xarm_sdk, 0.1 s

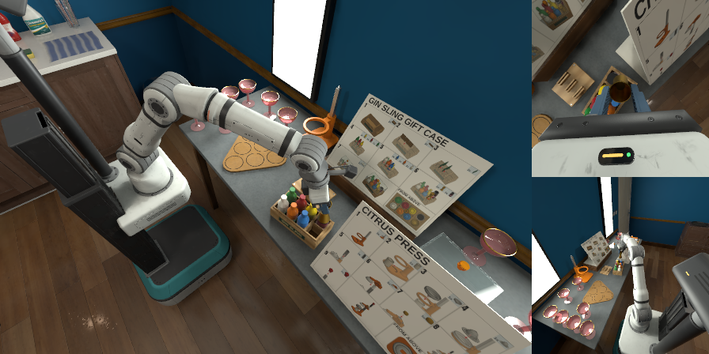R 398 -605 219, 24 -23 -94, -70 -72 -1, 37. Base. Camera 9 -796 857, 40 47 -79, 77 -64 0
arm.set_servo_cartesian([398.3, -604.5, 219.2, -179.7, -19.6, -44.3])
arm.set_gripper_position(285)
base.move(0.0, 0.0, 0.0)

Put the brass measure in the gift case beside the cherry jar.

arm.set_servo_cartesian([377.8, -600.2, 186.6, -179.5, -20.6, -41.9])
arm.set_gripper_position(0)
